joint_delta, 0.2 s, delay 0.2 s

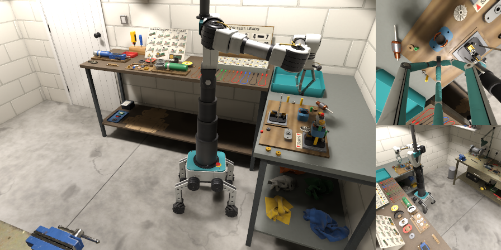R joints 80 29 -88 105 80 -89 -103, 558 -41 1005, 1 1 -100, -100 2 -1, 7, tips 0 -10 198, 10 6 199, -6 4 198. Torso joints 477. Base. Camera 21 -1445 1658, -9 83 -54, 100 9 -2

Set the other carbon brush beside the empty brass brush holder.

R510658488723514495185498t500514495i482485491m514491493 B500500500
